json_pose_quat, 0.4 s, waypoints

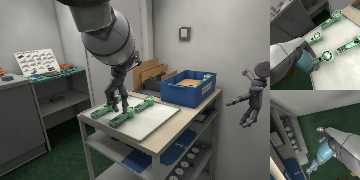R 302 -120 789, 39 72 -58, -41 -42 -81, 119, tips 21 -14 152, 30 130 154, 6 130 155. L 588 410 895, -24 -6 -97, -92 -30 25, 17, tips 22 -32 153, 23 -85 154, 9 -54 92. Base. Camera -59 763 1237, 78 -54 -33, -58 -81 -7
{"right": {"position": [0.302, -0.120, 0.789], "rotation": [0.455, -0.840, 0.286, -0.075], "gripper": 0.119, "thumb": [0.021, -0.014, 0.152], "index": [0.030, 0.130, 0.154], "middle": [0.006, 0.130, 0.155]}, "left": {"position": [0.588, 0.410, 0.895], "rotation": [0.095, 0.801, -0.585, -0.082], "gripper": 0.017, "thumb": [0.022, -0.032, 0.153], "index": [0.023, -0.085, 0.154], "middle": [0.009, -0.054, 0.092]}, "base": [0.000, 0.000, 0.000]}

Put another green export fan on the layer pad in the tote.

{"left": {"position": [0.589, 0.411, 0.858], "rotation": [0.096, 0.801, -0.586, -0.078], "thumb": [0.022, -0.031, 0.153], "index": [0.022, -0.084, 0.154], "middle": [0.009, -0.055, 0.092]}}
